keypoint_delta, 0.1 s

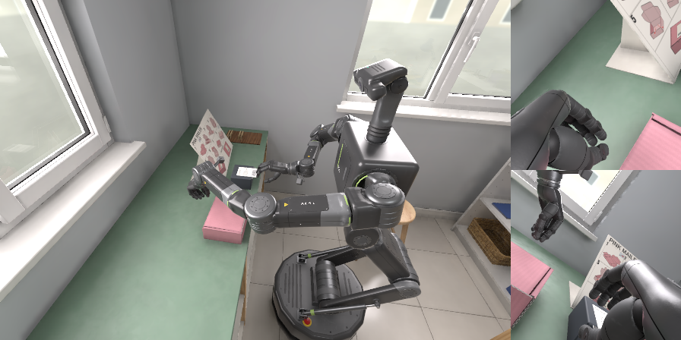R 58 745 906, -64 77 9, -76 -64 13, 34, tips 15 21 124, 21 72 125, 4 70 125, -13 71 122, -28 73 109. L -202 749 786, 22 97 9, 78 -12 -61, 3, tips 15 -36 125, 21 -55 126, 4 -55 126, -13 -54 122, -28 -57 109. Base. Camera 1611, 2 61 79, 100 -3 0

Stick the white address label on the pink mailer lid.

R530526549458471506480467501t500504499i500498500m500500500r500500500 L512493505485504477498503478t500495500i500504500m500503500r500503500l500503500 B500500500
